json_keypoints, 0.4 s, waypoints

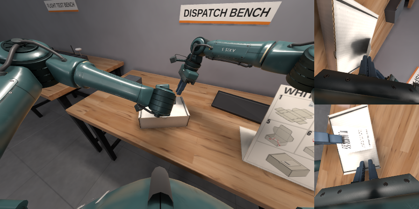R 565 -98 923, -4 29 -96, 100 9 -2, 12. L 494 -19 922, 80 -6 -60, 60 6 80, 0. Base. Head 1 40. Camera 114 2 1214, 76 2 -64, 2 -100 0
{"right": {"points": [570.1, -132.7, 1038.1, 549.0, -99.0, 923.7, 580.5, -96.3, 923.1]}, "left": {"points": [398.3, -11.7, 993.5, 500.4, -18.9, 930.1, 488.4, -20.1, 914.1]}, "base": [0.0, 0.0, 0.000], "head": [0.022, 0.700]}

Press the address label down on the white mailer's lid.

{"right": {"points": [565.0, -71.8, 1017.7, 544.0, -38.3, 903.2, 575.5, -35.3, 902.7]}, "left": {"points": [378.1, -13.9, 952.6, 482.3, -21.2, 892.7, 470.8, -22.4, 876.3]}, "head": [0.020, 0.699]}
